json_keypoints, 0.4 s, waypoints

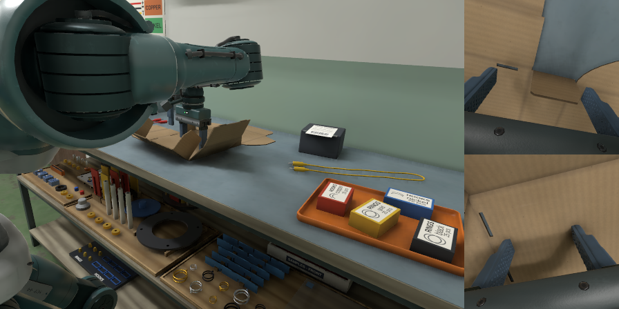R 487 74 15, 1 0 -100, 5 100 0, 75. L 596 235 52, 0 0 -100, 100 -4 0, 110. Base. Camera -111 -560 307, 73 59 -34, 64 -77 4
{"right": {"points": [485.9, 73.7, 134.8, 484.0, 26.3, 14.7, 489.1, 121.3, 14.8]}, "left": {"points": [596.5, 234.7, 172.0, 661.4, 231.7, 52.0, 531.5, 237.3, 52.1]}, "base": [0.0, 0.0, 0.000]}

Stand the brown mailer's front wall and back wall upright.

{"right": {"points": [485.6, 73.0, 120.9, 483.3, 26.0, 0.6, 487.7, 121.2, 1.1]}, "left": {"points": [597.3, 234.7, 167.7, 662.3, 232.0, 47.8, 532.4, 237.1, 47.7]}, "base": [-0.1, -0.2, 0.000]}
